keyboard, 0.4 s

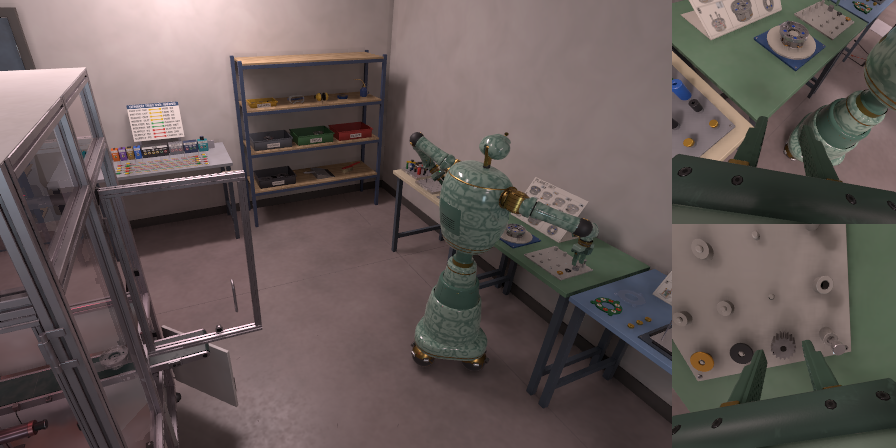R 1364 1291 1870, 0 100 0, 93 0 38, 44. L 765 1119 2535, 62 65 -45, -59 0 -81, 40. Base. Camera 2198, 0 49 87, 100 0 0

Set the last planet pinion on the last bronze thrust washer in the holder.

R> f31 s3
